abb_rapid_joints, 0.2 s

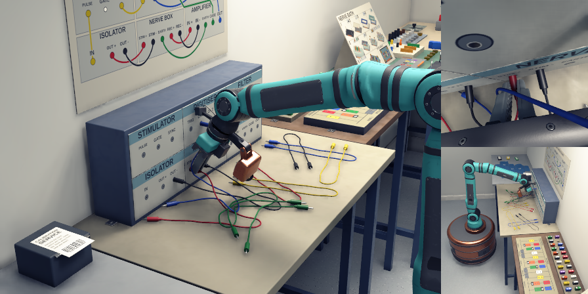R joints -7 -2 109 10 43 169, 728 111 67, 47 18 -86, 24 -97 -7, 10. Camera -421 1144 760, 66 -65 -38, -70 -71 -2
MoveAbsJ [-7.1,-1.8,109.5,10.4,42.9,168.5], vmax, fine, tool0;
g_MoveTo 9.8;

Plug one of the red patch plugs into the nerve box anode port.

MoveAbsJ [-7.2,-1.7,109.3,9.7,43.3,169.0], vmax, fine, tool0;
g_MoveTo 21.8;
